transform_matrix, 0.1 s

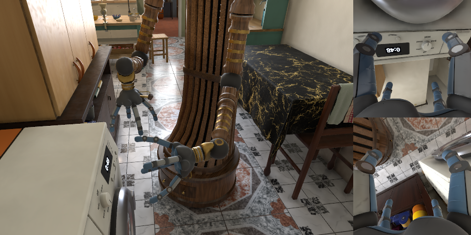R 519 -60 746, 5 13 -99, 88 -47 -2, 195, tips 0 -110 179, 109 0 179, 0 109 179, -109 0 179. L 740 237 780, 83 -56 -6, 37 63 -68, 195, tips 0 109 179, 110 0 179, 0 -110 179, -110 0 179. Camera 1174 709 1373, -68 -52 -52, -61 79 0
right matrix: 0.464 0.884 0.049 0.519 0.875 -0.466 0.130 -0.060 0.138 -0.018 -0.990 0.746; gripper: 0.195; thumb: 0.000 -0.110 0.179; index: 0.109 0.000 0.179; middle: 0.000 0.109 0.179; ring: -0.109 0.000 0.179
left matrix: -0.421 0.370 0.828 0.740 -0.543 0.628 -0.557 0.237 -0.727 -0.684 -0.064 0.780; gripper: 0.195; thumb: 0.000 0.109 0.179; index: 0.110 0.000 0.179; middle: 0.000 -0.110 0.179; ring: -0.110 0.000 0.179

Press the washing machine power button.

done
